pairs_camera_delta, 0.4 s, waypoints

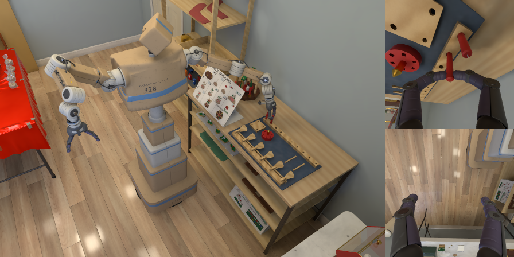R -552 80 1399, -2 69 72, 86 -35 36, 126, tips 0 -74 146, 0 74 147. L 565 -74 1946, 31 78 55, 49 -62 61, 9, tips 0 13 129, 0 -12 130. Base. Camera 1417, 2 -70 -72

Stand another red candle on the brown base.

R: position x=+0 y=+1 z=+0 index index_x=+0 index_y=+0 index_z=+0 | L: position x=+1 y=-23 z=-25 rotation rx=+0.0 ry=+0.0 rz=+0.1 grip=-9 thumb thumb_x=+0 thumb_y=-5 thumb_z=-2 index index_x=+0 index_y=+9 index_z=-5 | base forward=-1 left=+1 turn_left=+0.0
